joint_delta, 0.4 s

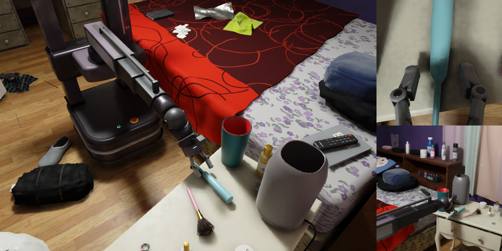R joints 1 131 131 9 -42 169, 936 -2 31, 75 9 -66, 10 -99 -1, 42. Torso joints 242. Camera 1380 -371 761, -61 42 -68, 56 83 0

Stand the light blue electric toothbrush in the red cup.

R497509509478452518500
